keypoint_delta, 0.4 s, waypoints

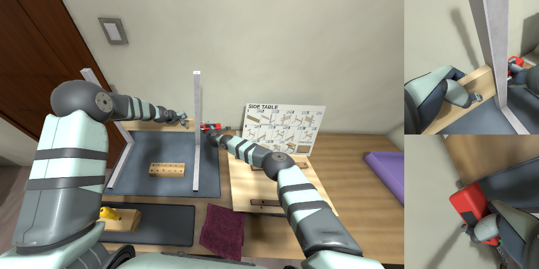R 44 577 588, -25 -13 96, 2 99 14, 7, tips 17 28 100, 18 51 102, 3 44 101, -10 52 101. L -70 514 515, 47 88 -2, -5 0 -100, 9, tips 10 -21 104, 17 -43 105, 3 -43 105, -11 -43 103. Base. Head 6 48. Camera 698, 1 76 65, 100 -1 0

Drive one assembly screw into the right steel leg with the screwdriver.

R540499495526506507526493505t503534480i499477490m501493497r500496499 L500500500502499508501499490t506451469i498526482m501519487r502508496 B500500500
